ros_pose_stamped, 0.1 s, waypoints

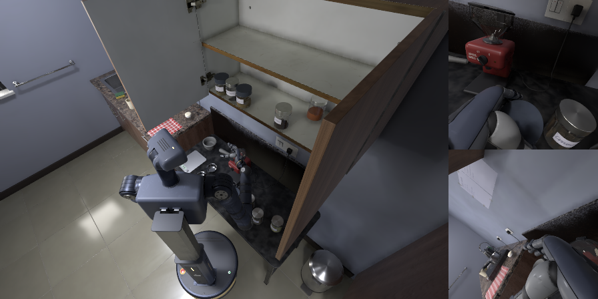R 503 -211 372, 42 91 -4, 91 -42 0, 96, tips 15 -12 123, 21 104 125, 4 106 126, -13 107 122, -27 101 104. L 319 -266 96, -24 -70 -67, -95 33 0, 96, tips 15 11 123, 21 -104 125, 4 -105 125, -13 -106 122, -28 -104 103. Camera -476 -331 1513, 65 9 -75, 4 -100 -8
right_pose: {position: {x: 0.5032, y: -0.2115, z: 0.3715}, orientation: {x: -0.610, y: -0.388, z: -0.583, w: 0.372}}
right_gripper: {position: 0.0960}
right_thumb: {thumb_x: 0.0150, thumb_y: -0.0123, thumb_z: 0.1230}
right_index: {index_x: 0.0206, index_y: 0.1039, index_z: 0.1248}
right_middle: {middle_x: 0.0039, middle_y: 0.1059, middle_z: 0.1256}
right_ring: {ring_x: -0.0128, ring_y: 0.1068, ring_z: 0.1218}
right_little: {little_x: -0.0275, little_y: 0.1012, little_z: 0.1039}
left_pose: {position: {x: 0.3191, y: -0.2660, z: 0.0963}, orientation: {x: 0.531, y: -0.744, z: 0.234, w: 0.329}}
left_gripper: {position: 0.0960}
left_thumb: {thumb_x: 0.0151, thumb_y: 0.0111, thumb_z: 0.1234}
left_index: {index_x: 0.0211, index_y: -0.1045, index_z: 0.1246}
left_middle: {middle_x: 0.0040, middle_y: -0.1054, middle_z: 0.1253}
left_ring: {ring_x: -0.0125, ring_y: -0.1058, ring_z: 0.1216}
left_little: {little_x: -0.0281, little_y: -0.1038, little_z: 0.1026}

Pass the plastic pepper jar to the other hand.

right_pose: {position: {x: 0.5032, y: -0.2115, z: 0.3720}, orientation: {x: -0.610, y: -0.388, z: -0.583, w: 0.370}}
right_thumb: {thumb_x: 0.0150, thumb_y: -0.0128, thumb_z: 0.1228}
right_index: {index_x: 0.0204, index_y: 0.1060, index_z: 0.1246}
right_middle: {middle_x: 0.0039, middle_y: 0.1061, middle_z: 0.1256}
right_ring: {ring_x: -0.0127, ring_y: 0.1061, ring_z: 0.1218}
right_little: {little_x: -0.0284, little_y: 0.1045, little_z: 0.1019}
left_pose: {position: {x: 0.3190, y: -0.2659, z: 0.0962}, orientation: {x: 0.532, y: -0.744, z: 0.234, w: 0.329}}
left_gripper: {position: 0.0926}
left_thumb: {thumb_x: 0.0150, thumb_y: 0.0080, thumb_z: 0.1241}
left_index: {index_x: 0.0211, index_y: -0.0985, index_z: 0.1256}
left_middle: {middle_x: 0.0040, middle_y: -0.1012, middle_z: 0.1253}
left_ring: {ring_x: -0.0125, ring_y: -0.1008, ring_z: 0.1216}
left_little: {little_x: -0.0281, little_y: -0.1014, little_z: 0.1042}
